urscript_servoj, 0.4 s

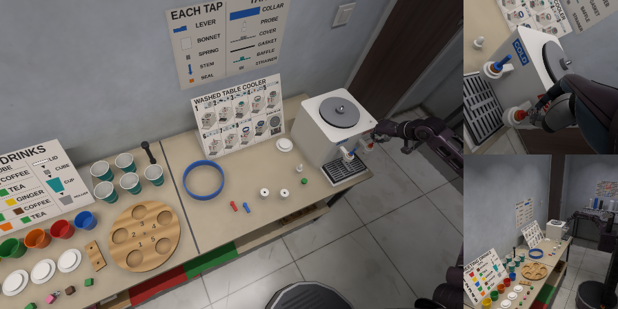R joints 114 64 -105 75 93 -60 -13, 579 -404 225, 7 -21 -98, 94 34 0, 3, tips 12 28 104, 13 50 105, 6 37 56, -9 35 50, -18 34 45. Torso joints 553. Base. Camera 318 360 988, 47 -24 -85, -42 -91 2
servoj([1.9833, 1.1164, -1.8405, 1.3086, 1.6289, -1.0460, -0.2212])
rq_move(245)
set_thumb([0.012, 0.028, 0.104])
set_index([0.013, 0.050, 0.105])
set_middle([0.006, 0.037, 0.056])
set_ring([-0.009, 0.035, 0.050])
set_little([-0.018, 0.034, 0.045])
set_torso([0.553])
set_base([0.000, 0.000, 0.0000])

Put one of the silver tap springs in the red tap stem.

servoj([1.9552, 1.1337, -1.8768, 1.3371, 1.6209, -0.9809, -0.2066])
rq_move(253)
set_thumb([0.013, 0.033, 0.102])
set_index([0.014, 0.045, 0.104])
set_ring([-0.009, 0.035, 0.049])
set_base([0.000, 0.000, -0.0002])
